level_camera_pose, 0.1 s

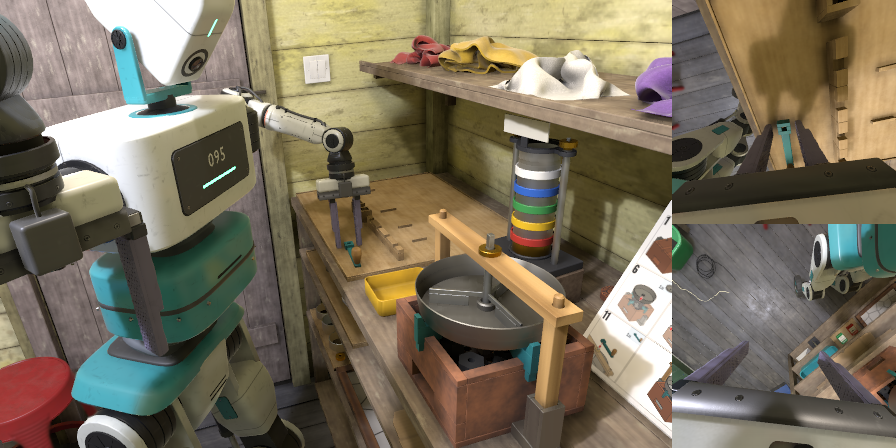R -232 266 317, 0 100 0, 61 0 79, 128. L -7 535 1119, 3 98 -20, 98 0 17, 42. Base. Camera 1403, -3 40 92, 100 7 0
R442566329500600500561500579128 L498634530503598480598500517042 B500500500

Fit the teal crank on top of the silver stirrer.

R442567329 L498634530503598479598501517011
